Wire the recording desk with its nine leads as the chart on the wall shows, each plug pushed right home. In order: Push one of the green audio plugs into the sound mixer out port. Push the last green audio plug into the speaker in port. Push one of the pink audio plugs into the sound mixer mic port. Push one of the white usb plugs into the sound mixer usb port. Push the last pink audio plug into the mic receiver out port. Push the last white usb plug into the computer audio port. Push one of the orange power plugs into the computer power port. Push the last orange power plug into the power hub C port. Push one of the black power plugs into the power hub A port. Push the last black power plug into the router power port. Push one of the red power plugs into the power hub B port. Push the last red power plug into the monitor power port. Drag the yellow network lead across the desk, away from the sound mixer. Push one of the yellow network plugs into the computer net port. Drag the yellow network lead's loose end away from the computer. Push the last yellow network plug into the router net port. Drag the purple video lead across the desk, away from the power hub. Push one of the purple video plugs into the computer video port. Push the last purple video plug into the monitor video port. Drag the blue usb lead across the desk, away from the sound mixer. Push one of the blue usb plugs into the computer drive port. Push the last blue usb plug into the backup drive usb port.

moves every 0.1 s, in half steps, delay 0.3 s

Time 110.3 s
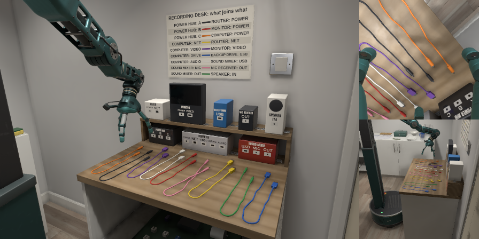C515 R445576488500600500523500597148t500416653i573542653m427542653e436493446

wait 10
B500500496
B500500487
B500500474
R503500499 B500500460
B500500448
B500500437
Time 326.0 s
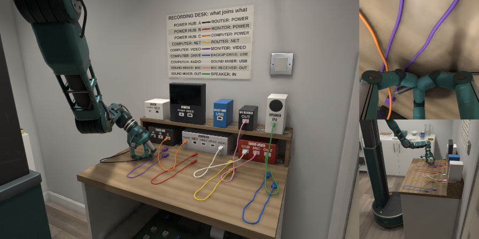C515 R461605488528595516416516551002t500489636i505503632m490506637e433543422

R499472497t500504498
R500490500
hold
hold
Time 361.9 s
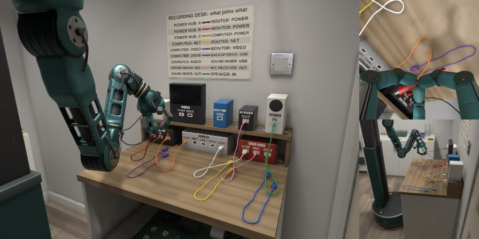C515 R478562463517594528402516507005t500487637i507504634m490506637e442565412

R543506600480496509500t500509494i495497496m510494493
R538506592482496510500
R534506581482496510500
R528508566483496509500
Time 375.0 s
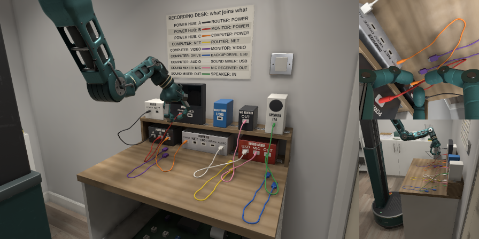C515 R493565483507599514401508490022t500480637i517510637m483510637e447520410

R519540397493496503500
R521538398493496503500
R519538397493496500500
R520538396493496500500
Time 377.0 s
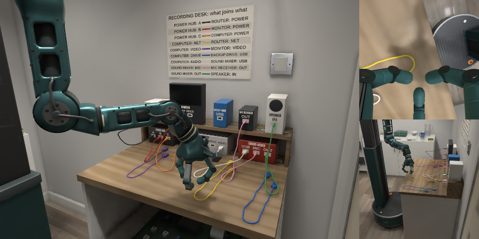C515 R508593408500600500402500480023t500480637i517510637m483510637e431527380

R506534501
R500526500
R498518499
R500514500
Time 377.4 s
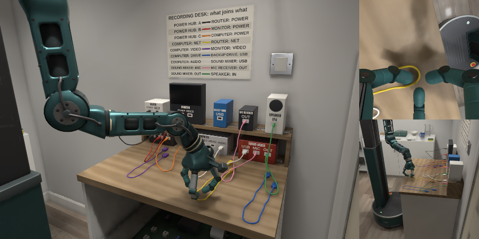C515 R512602408499600500402499479023t500480637i517510637m483510637e435527381

hold
hold
hold
Rm499501500
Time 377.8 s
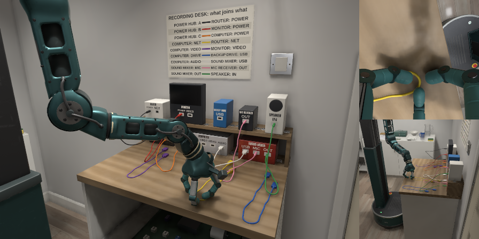C515 R511606408500600500402500479023t500480637i517510637m483510637e436527382

Rt500499500
Rt500505500i496497500m504498500
hold
Ri495497500
Rt500504500i495497500m504498500
Rt500504500i495497500m504498500
Rt500504500i495497500m504498500
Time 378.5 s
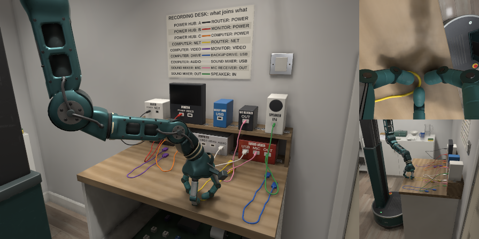C515 R512606408500600500402500479017t500484636i514508637m485509636e436527382

Rt500504500i495497499m504498500
Rt500504500i495497499m504498500
Rt500504500i495497499m504497500
Rt500505500i495497499m501500500
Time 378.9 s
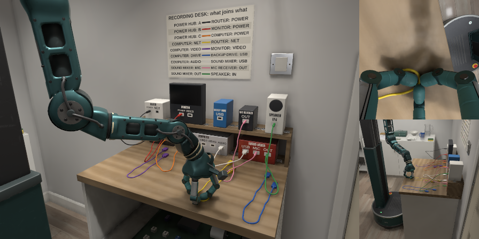C515 R512606408500600500402500479006t500488636i509505637m489506636e436527382

R494502494500506500500t500505500i498499499
R482504487500518500500t500506499
R473504484500528500500t500504499i498499498m501499499
R466504482500534500500t500506496i491495493m508496495
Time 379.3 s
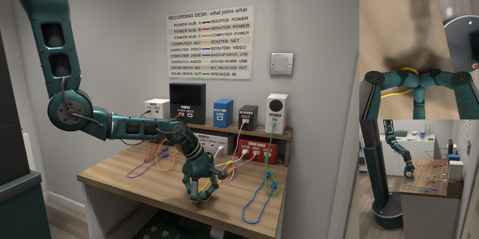C515 R512606408500600500402500480000t500493637i506504638m490506637e436527382

R462504486499534502500t500510491i484491486m514492489
R457502491499534502500t500513488i480488481m517490485
R452502502500534500500t500513489i481489482
R445502514500534500500
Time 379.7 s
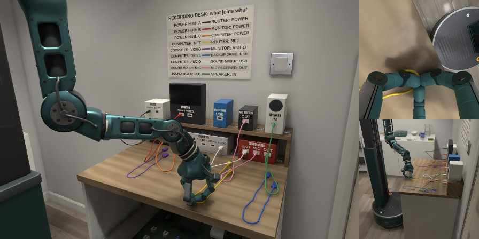C515 R507606405500600500400500499000t500495637i507504638m492504636e431527380

R440502522500532500500
R436502525500532500500
R435502527500530500500
R437502528499528502500
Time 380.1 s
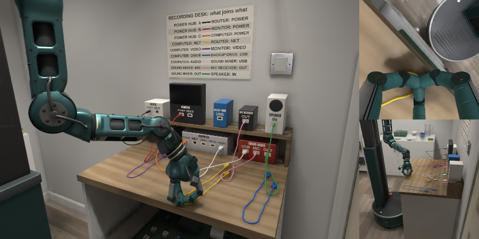C515 R498606406500600500402500520000t500495637i506503637m494504636e427526377

R438502530499524502500
R438502533501522503500
R438502533502520501500
R438500533501520503500
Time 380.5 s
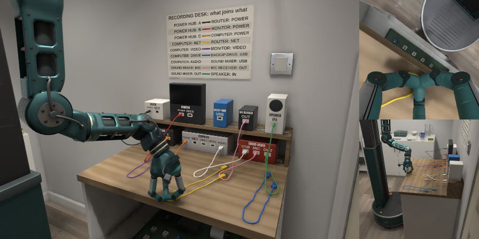C515 R485606411501600499408501540000t500495637i506503637m494504636e426526373

R438502533501520503500
R437502535501520503500
R438502533501520503500
R438502533501520503500
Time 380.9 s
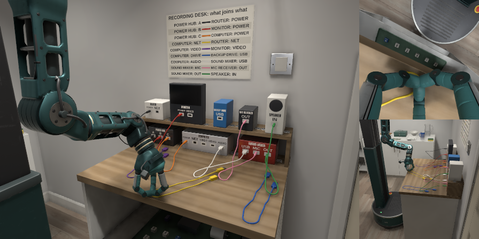C515 R473606417501600500415501553000t500495637i506503637m494504636e429526372

R438502533501520503500
R437502532499518502500
R437502535499518502500
R437502535501520503500
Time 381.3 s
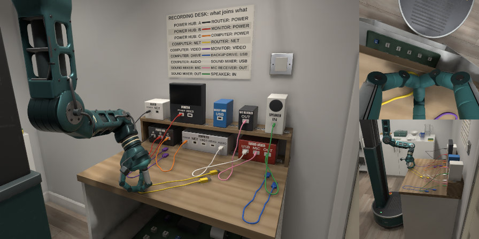C515 R461606424501600500424501565000t500495636i506503637m493504636e432526375

R437502535501520503500
R438502533501518503500
R438502533501518503500
R438502533501520503500
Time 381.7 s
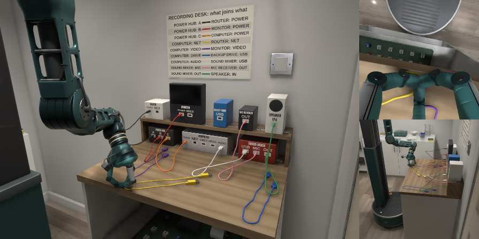C515 R447606431501600500435501576000t500495636i506503637m493504636e434527383

R451502527501516503500
R472502516
hold
hold
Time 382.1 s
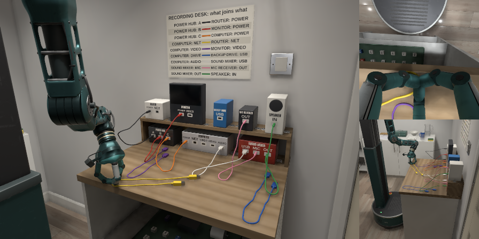C515 R436606436501600500444501583000t500495636i506503637m493504636e433526390

hold
Rt500511491i484491485m513493487
Rt500501496i494497493m504498494
Rt500489499i507504498m493504499
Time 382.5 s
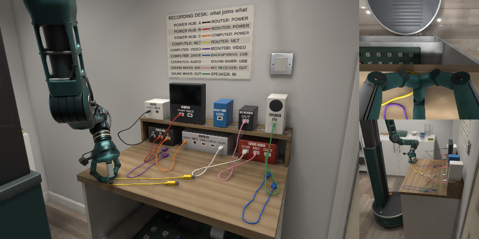C515 R433606438501600500447500585000t500495636i506503637m493504636e432526392

Rt500486501i512507500m489506501
Rt500488502
Rm493504502
Rt500496501m497502501
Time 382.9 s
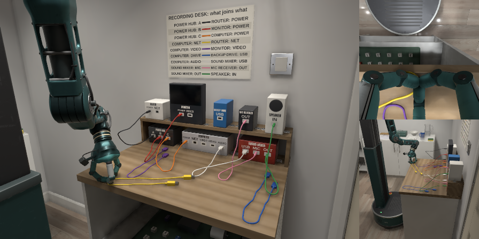C515 R433607438500600500447500585010t500486635i511506635m489507635e432526392

Rt500497501
R502496501t500497501
R502490501
R500488500t500499501
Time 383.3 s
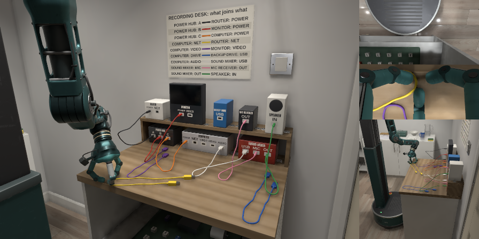C515 R433607439500600500447500585024t500480636i518510637m482510637e432526392

Rt500501500
R500498500
hold
Rt500501500
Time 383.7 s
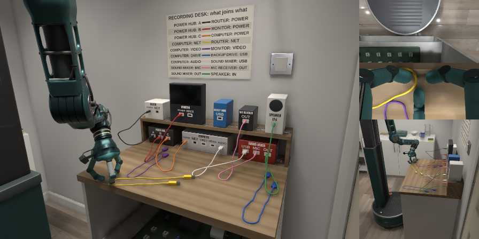C515 R433605438500600500447500585025t500478637i518510637m482510637e432526392

hold
R500498500
R501490498509500501500
R499484497518500501500
R500478496525500501500
R504476498526500499500
R526464504525500496500
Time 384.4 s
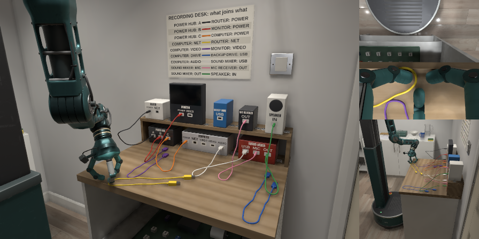C515 R433604439500600504447497585024t500480637i518510637m482510637e433526387

R546456513522500494500
R538466511514500497500
R516486505
hold
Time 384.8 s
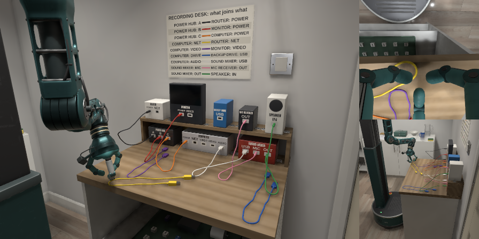C515 R435599439501598519447484583024t500480637i518510637m482510637e434527378

hold
hold
hold
R502502501
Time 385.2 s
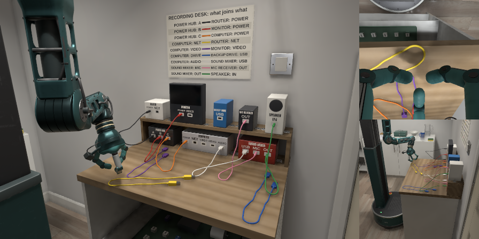C515 R440594441502597525446480582024t500480637i518510637m482510637e434526375

hold
hold
hold
R528478489503504499500t500497500i502501500m498501500
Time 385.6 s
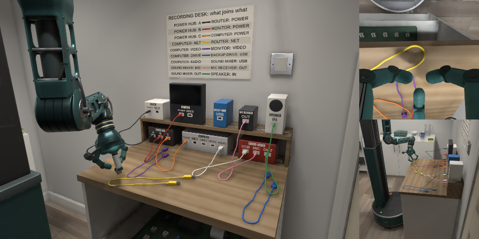C515 R440594441502597525446480582024t500480637i518510637m482510637e434526375

R559458479504506498500
R582468479499508497500t500498500
R592490487489506498500
R598506496481506500500
R600508499476506502500
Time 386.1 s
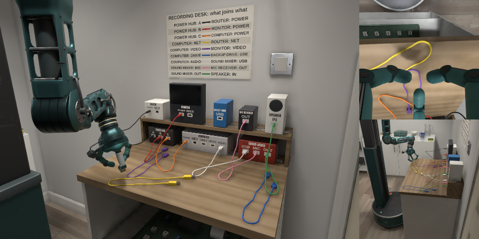C515 R445590439503596527448479583028t500477637i519511637m481511637e434526372

R600510499474506505500
R600510499475506506500
R602510498479506504500
R593508497483506501500
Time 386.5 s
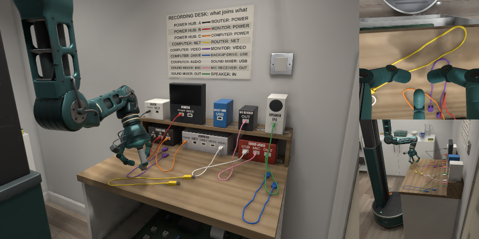C515 R467590436503599514452489587029t500477637i520511637m480511637e435527384

R559506498
R523502500
hold
hold
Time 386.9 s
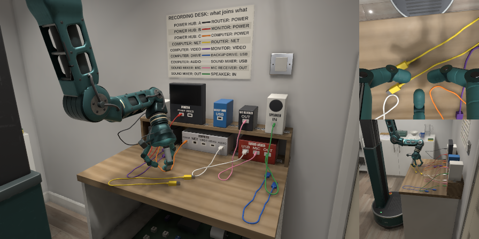C515 R486592435499600501456499590029t500477637i520511637m480511637e444525396

hold
hold
R502526489
R501550479
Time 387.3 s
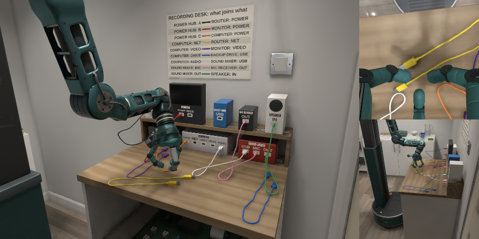C515 R487592435500600500456500590029t500477637i520511637m480511637e444525396

R499558478498500499500
R501548487
R501536494
R501526498
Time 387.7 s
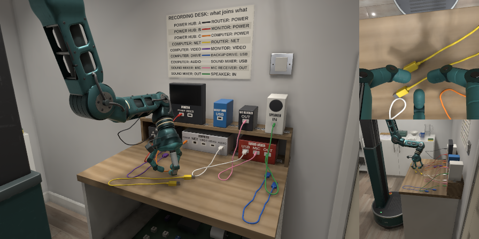C515 R488597433500600500456500590029t500477637i520511637m480511637e444525396

R502518501
R500512500
hold
R500504500
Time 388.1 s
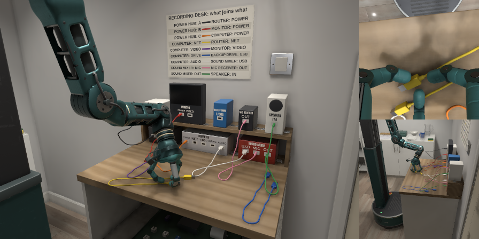C515 R488606431500600499456501590029t500477637i520511637m480511637e445524397

R500502500
R500502500
hold
hold
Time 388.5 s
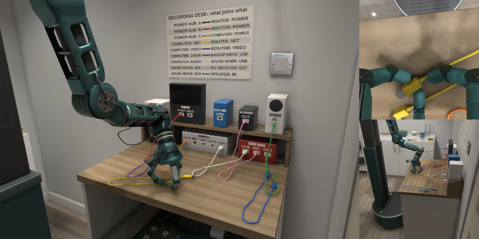C515 R488607431500600499456501590029t500477637i519511636m480511637e445524397

R500502500
R500504500i501501502
hold
hold
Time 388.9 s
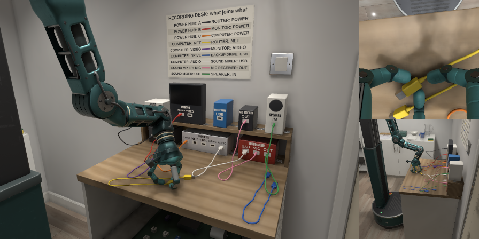C515 R488607431500600499456501590029t500477637i519511636m480511637e445524397

hold
Rt500503500i499500502m502499500
Rt500505500i497498501m505497500
Rt500505500
Rt500504500i501500501m505497500
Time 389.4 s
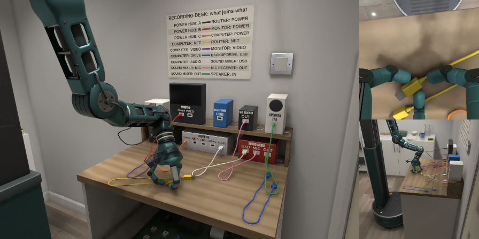C515 R488607431500600499456501590029t500477637i519511636m480511637e445524397

Rt500504500m505497500
Rt500499500m505497500
Rt500501498i497498499m503498497
Rt500504497i493496498m506496495
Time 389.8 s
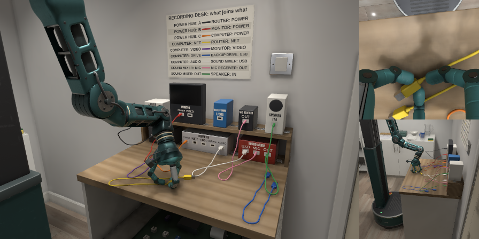C515 R487607431500600499456501590020t500483637i518510636m486508637e445524397

Rt500507496i490494496m509495493
R500502500499498486500t500507496i491495496
R500504500498498468500
R498506499497500459500
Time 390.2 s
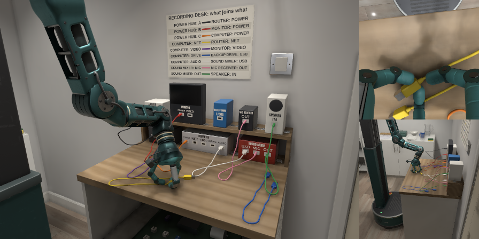C515 R488607431500600499456501590018t500483636i517510635m487508637e445524397

R498506499499500460500
R501506498499500471500
R503504499
R504496498
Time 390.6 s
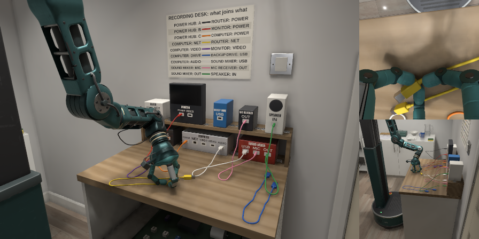C515 R488607431517598498456509590013t500484636i512507633m487507636e442525395

R504484500
R503468499
R500454500
R498464499
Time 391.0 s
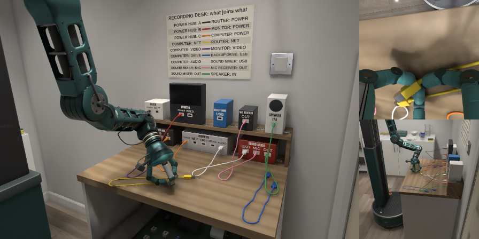C515 R488605431529596498458515589013t500484636i512507633m487507636e439526393

R498484499
hold
hold
hold
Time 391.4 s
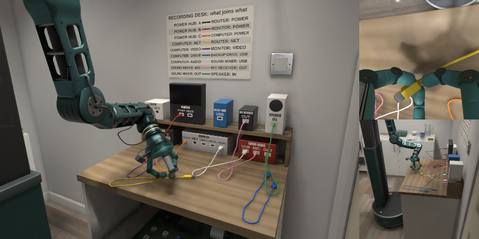C515 R488598431529596498458515589013t500484636i512507633m487507636e438526391

hold
R503502495502500513500
R507506488502500524500
R510508487503502530500
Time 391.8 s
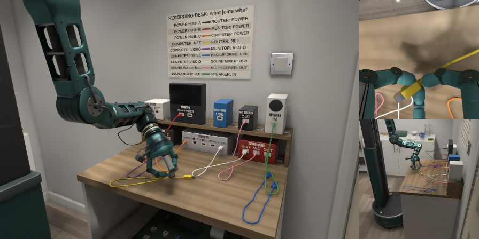C515 R488598431529596497458515589013t500484636i512507633m487507636e438526391

R510510487503502530500
R507512488502500527500
R506516490502500524500
R501522494
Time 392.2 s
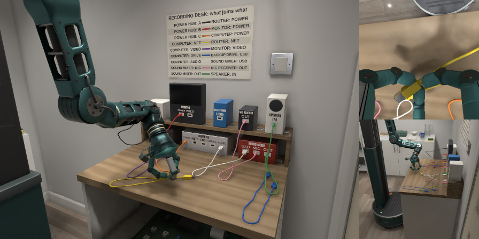C515 R489599430516599499457508590013t500484636i512507633m487507636e440526391

R499524497
R500522500500500500500
R500516500
hold
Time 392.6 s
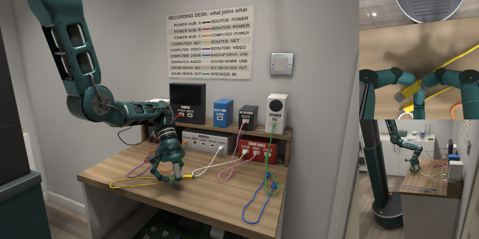C515 R490603427500600500457500590013t500484636i512507633m487507636e444525394

R500504500
hold
R500500500
Rt500507497m509495494
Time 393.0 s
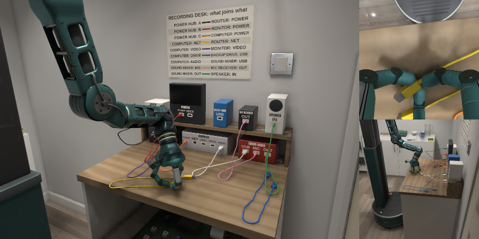C515 R490606428500600500457500590013t500484636i512507633m487507636e444525394

Rt500504498i499499500m505497496
Rt500498500i504502502m498501499
Rt500494500i507504503m494504500
Rt500493500i508505503m493504500
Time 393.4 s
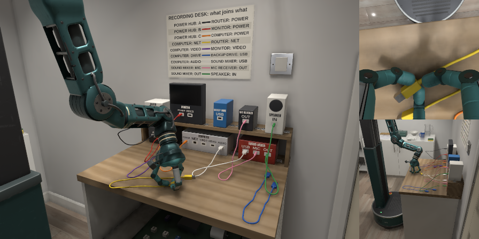C515 R490606428500600500457500590013t500484636i512507633m487507636e444525395

hold
Rt500498500
hold
hold
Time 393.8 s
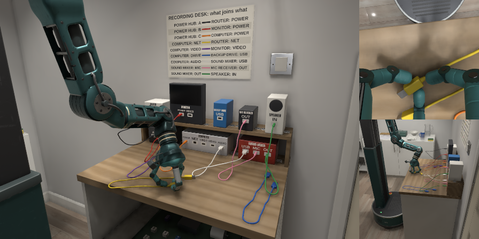C515 R490606428500600500457500590027t500478636i518510636m481511636e444525395

R500496500t500501500
R500492500
R500482500
R501470503
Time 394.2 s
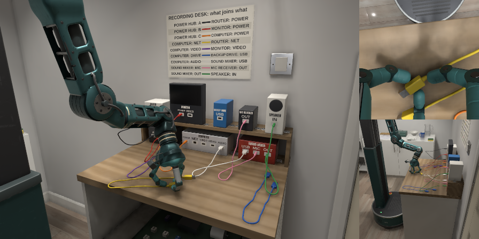C515 R490606428500600500457500590030t500477636i520511636m480512636e444525394

R503462523
R505462538
R506476534
R501492514
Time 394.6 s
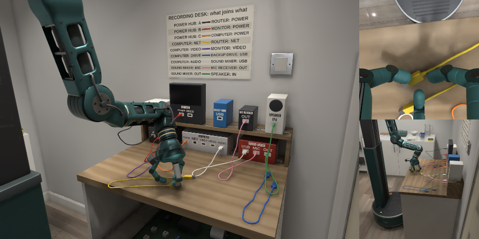C515 R490601429500600500457500590029t500477636i520512636m480512636e444525394

R499500502
hold
hold
hold
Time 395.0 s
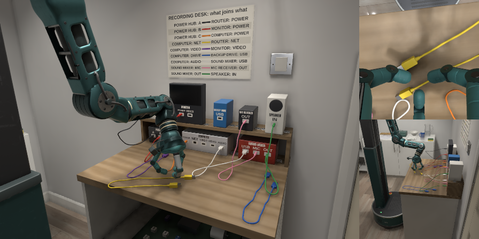C515 R490598433500600500457500590029t500477636i520512636m480512636e445524397

R494512483500498500500
R490522466
R489532468500498500500
R494532483
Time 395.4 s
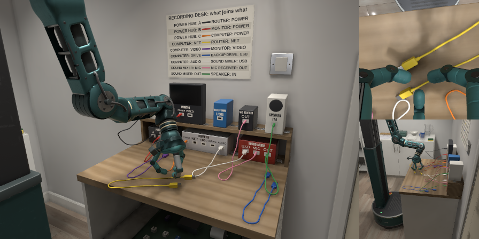C515 R490597433500600500456500590029t500477636i520512636m480512636e445524397

R499528495
R500520500
R502514501
R500510500
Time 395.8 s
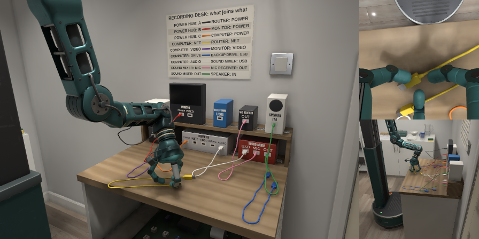C515 R488604427500600500455500589029t500477636i520512636m480512636e443525393

hold
hold
R500502500
hold
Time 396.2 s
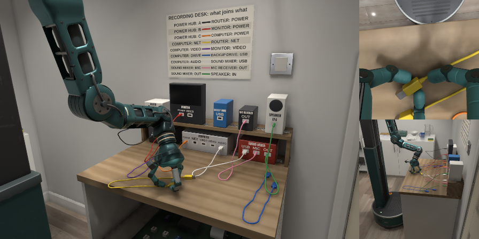C515 R489606428500600500455500590029t500477636i520512636m480512636e444525394

Ri500500501
Rt500503500i497499500m503498500
Rt500505500i496498500m504498500
Rm504498500
